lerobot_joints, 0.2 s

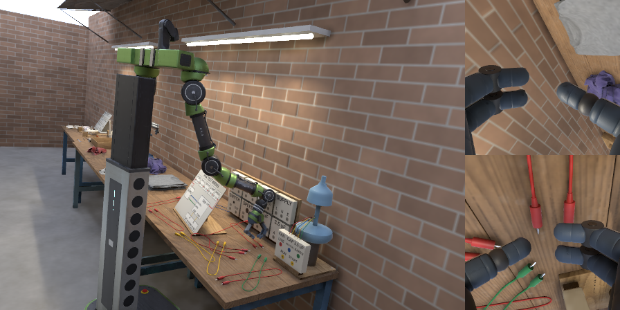R joints 39 14 59 -19 -104 -16, 366 -525 50, 3 -19 -98, 94 -33 9, 20, tips 0 -19 128, 12 18 130, -12 18 130. L joints 59 -5 140 0 -104 -90, 361 504 418, 75 0 -66, -48 69 -55, 25, tips 0 22 130, 12 -20 130, -12 -20 130. Torso joints 822. Base. Camera -1022 -1583 808, 71 67 -19, 70 -70 13
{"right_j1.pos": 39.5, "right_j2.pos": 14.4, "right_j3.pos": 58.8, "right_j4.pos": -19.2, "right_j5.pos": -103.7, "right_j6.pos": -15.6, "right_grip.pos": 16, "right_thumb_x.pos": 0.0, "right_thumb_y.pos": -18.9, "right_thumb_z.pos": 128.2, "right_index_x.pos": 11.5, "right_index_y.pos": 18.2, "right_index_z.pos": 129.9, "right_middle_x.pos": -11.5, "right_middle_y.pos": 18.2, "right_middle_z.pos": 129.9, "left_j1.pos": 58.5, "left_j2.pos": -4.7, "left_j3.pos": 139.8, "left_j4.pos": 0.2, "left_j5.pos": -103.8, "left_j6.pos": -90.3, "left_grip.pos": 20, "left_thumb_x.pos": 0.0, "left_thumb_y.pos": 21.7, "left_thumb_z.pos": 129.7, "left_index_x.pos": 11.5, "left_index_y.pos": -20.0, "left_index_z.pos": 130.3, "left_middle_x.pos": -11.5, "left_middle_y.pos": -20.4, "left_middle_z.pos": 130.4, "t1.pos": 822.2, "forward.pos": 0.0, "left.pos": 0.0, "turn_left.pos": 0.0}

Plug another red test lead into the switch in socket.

{"right_j1.pos": 38.8, "right_j2.pos": 16.1, "right_j3.pos": 52.1, "right_j4.pos": -18.3, "right_j5.pos": -99.4, "right_j6.pos": -12.9, "right_grip.pos": 8, "right_thumb_x.pos": 0.0, "right_thumb_y.pos": -10.9, "right_thumb_z.pos": 125.2, "right_index_x.pos": 11.5, "right_index_y.pos": 12.2, "right_index_z.pos": 127.9, "right_middle_x.pos": -11.5, "right_middle_y.pos": 12.2, "right_middle_z.pos": 127.9, "left_j1.pos": 58.5, "left_j2.pos": -4.7, "left_j3.pos": 139.8, "left_j4.pos": 0.2, "left_j5.pos": -103.8, "left_j6.pos": -90.3, "left_grip.pos": 20, "left_thumb_x.pos": 0.0, "left_thumb_y.pos": 22.3, "left_thumb_z.pos": 130.3, "left_index_x.pos": 11.5, "left_index_y.pos": -20.6, "left_index_z.pos": 130.1, "left_middle_x.pos": -11.5, "left_middle_y.pos": -20.5, "left_middle_z.pos": 130.3, "t1.pos": 822.2, "forward.pos": 0.0, "left.pos": -0.1, "turn_left.pos": 0.0}
